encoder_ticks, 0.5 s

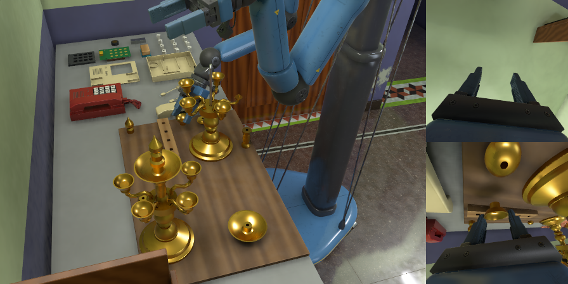R joints -17 -9 92 13 -44 -20, 487 -58 70, 56 33 -76, -50 86 0, 49. L joints 15 24 141 0 -85 0, 583 350 618, 95 25 -17, -26 97 0, 64. Torso joints 793. Base. Camera 689 1064 955, -20 -72 -66, -96 27 0
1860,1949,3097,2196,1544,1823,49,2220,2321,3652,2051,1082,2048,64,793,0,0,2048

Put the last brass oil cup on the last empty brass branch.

1852,1791,3398,2214,1392,1798,39,2220,2321,3651,2051,1082,2048,64,793,0,0,2048
